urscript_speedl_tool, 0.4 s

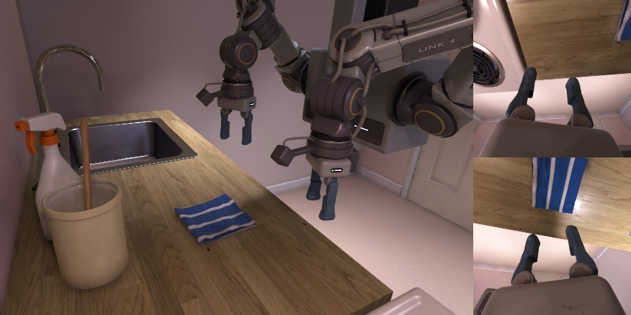R 5 229 658, 0 100 0, -83 0 56, 42. L 151 271 452, 0 100 0, -12 0 99, 48. Base. Camera 440, 1 39 92, 100 -3 0

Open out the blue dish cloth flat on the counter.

speedl(in_tool([0.013, -0.021, 0.066, 0.00, -0.01, -0.65]), a=5) # right
rq_move(133) # right
speedl(in_tool([0.021, 0.009, 0.047, -0.01, 0.00, 0.65]), a=5) # left
rq_move(108) # left
set_base([0.000, 0.000, 0.000])
